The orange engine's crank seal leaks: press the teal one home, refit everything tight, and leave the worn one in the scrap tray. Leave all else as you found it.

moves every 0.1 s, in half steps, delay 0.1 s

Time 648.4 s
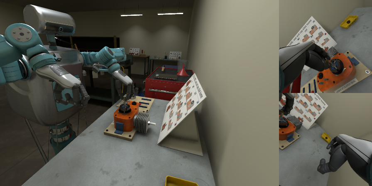C522 R450555336500600500596500471027t516518606i516576608m506543574e371533303 L485569391500600500405500530008t515466624i524443626m506443625e466525472

L498508502
L498514502
L498516500
L500516500
L500518500
L500518500
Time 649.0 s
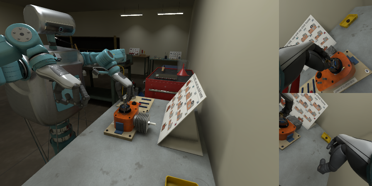C522 R450555336500600500596500471027t516518606i516576608m506543574e371533303 L484572391500600500405500530008t515466624i524443626m506443625e466526472

L500520500
L500520500t500494498i499503499m500503499
L500512500t500498500i500501500m500501500
Lt500501500i500499500m500499500
Lt500501500i500499500m500499500
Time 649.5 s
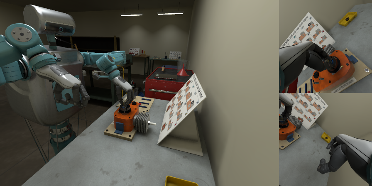C522 R450555336500600500596500471027t516518606i516576608m506543574e371533303 L484577391500600500405500530009t515466624i524443626m506442626e466529472

Lt500502500i500498500m500498500
Lt500502500i500497500m500497500
Lt500505500i500492500m500493500
Lt500507500i500491500m500492500
Lt500505500
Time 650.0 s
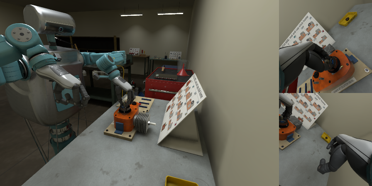C522 R450555336500600500596500471027t516518606i516576608m506543574e371533303 L484577391500600500405500530019t515470625i524437626m506437626e466529472

hold
hold
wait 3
L500480500
L500458502
L501438510
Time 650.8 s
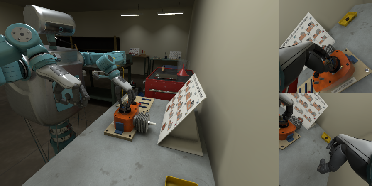C522 R450555336500600500596500471027t516518606i516576608m506543574e371533303 L484576391500600500405500530028t515474625i524432626m506432626e466528472

L501436526t500501500i500499500m500499500
L503464560t500503500i500497500m500497500e508474555
L504498590t500501500i500499500m500499500
L506516604t500505500i500495500m500495500
L506524606t500501500i500499500m500499500
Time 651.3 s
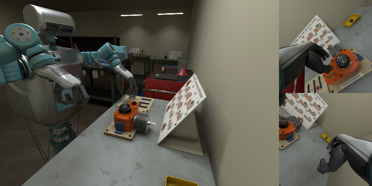C522 R449555336500600500596500471027t516518606i516576608m506543574e371533303 L485565403501600499405501530031t515476625i524430626m506430626e468523484

L506524606t500507500i500494500m500494500
L506524606t500501500i500500499m500499500e490516604
L506524606t500506500i500494500m500494500e480510607
L504524606t500501500i500499500m500499500
L504524606t500506500i500494500m500494499
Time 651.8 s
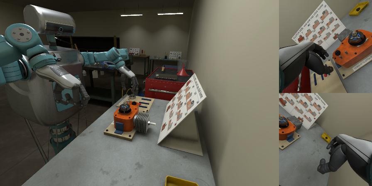C522 R450555336500600500596500471027t516518606i516576608m506543574e371534303 L487571431501600499405501530040t515480625i524426625m506426626e467527513

L506524606t500501500i500499500m500499500
L506524606t500506500i500494500m500494500
L506524606t500502500i500499500m500499500
L506524606t500507500i500494500m500494500
L506526604t501502500i500499500m500499500
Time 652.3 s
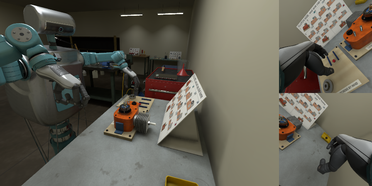C522 R450555336500600500596500471027t516518606i516576608m506543574e371534303 L488578460500600499405501530052t515486625i524420626m506420626e453533540

L505532600t501506500i500494500m500494500
L504542590t500508500i500492500m500492500
L503554566
L502562538
L502554516
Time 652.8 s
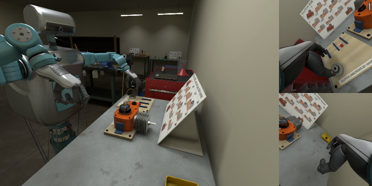C522 R449555337500600500596500471027t516518606i516576608m506543574e371533303 L489588484500600500405500530069t515495625i524411626m506411626e433537558

L500538504
L500522500
L500510500
hold
hold
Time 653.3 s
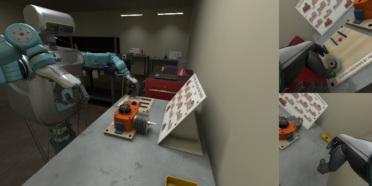C522 R450555336500600500596500471027t516518606i516576608m506543574e371533303 L490597486500600500405500530072t515497625i524410626m506410626e432539558

hold
L500518498
L498534498
L498540500
L500538500
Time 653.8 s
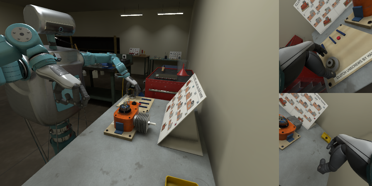C522 R450555336500600500596500471027t516518606i516576608m506543574e371533303 L489602486500600500405500530072t515497625i524410626m506410626e433540558

L500532500
L500526500e507500495
L500516500
L500504500
hold
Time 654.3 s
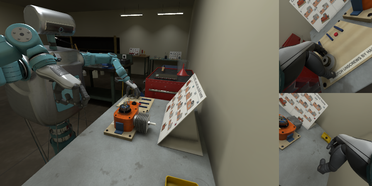C522 R450555336500600500596500471027t516518606i516576608m506543574e371534303 L489608486500600500405500530072t515497625i524410626m506410626e434541557

Lt501499500i500501500m500503500
Lt501497500i500504500m500505500
hold
Lt500496500i500504500m500505500
Lt500496500i500504500m500505500
Li500504500m500505500
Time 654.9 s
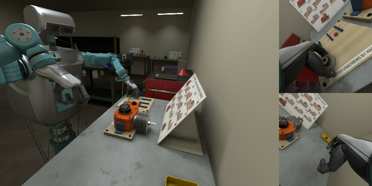C522 R450555336500600500596500471027t516518606i516576608m506543574e371534303 L489608486500600500405500530066t515494625i524414626m506414626e434541557

Lt500497500i500504500m500505500
Lt500497500i500504500m500505500
Lt500496500i500505500m500505500
Lt500501500i500505500m500501500
Lt500498500i499501500m500502500
Lt500491499i499503499m500504499
Lt501484498i499505499m500507498
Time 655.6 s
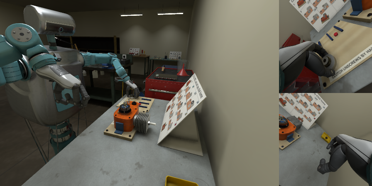C522 R450555336500600500596500471027t516518606i516576608m506543574e371534303 L489608486500600500405500530057t515491625i524420626m506419626e434541557

Lt501483498i499507499m500507498
Lt501483498i499509499m500509498
Lm500510498
hold
Lt500484498
hold
L500498500
L500484500
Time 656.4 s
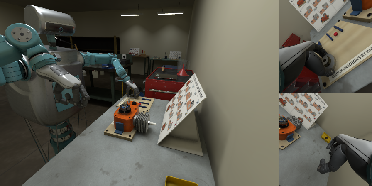C522 R450555336500600500596500471027t516518606i516576608m506543574e371534303 L489608486500600500405500530053t516488624i524420625m506420625e434541557

L500466500
L500448500
L500434498
L501422488
L499418474
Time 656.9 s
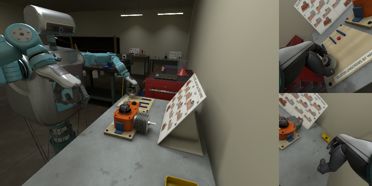C522 R450555337500600500596500471027t516518606i516576608m506543574e371534303 L489598486500600500404500530053t515489624i524420625m506421625e432539558

L499426452
L498438432
L496456412
L497468402e580480427
L496474398e579478413
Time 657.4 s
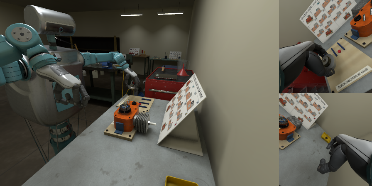C522 R450555337500600500596500471027t516518606i516576608m506543574e371534303 L489580472500600500405500530053t515489624i524420625m506421625e444535550

L494476396e570480412
L494478396e563484402
L496476398e553480401
L496476398500500500500
L494476398
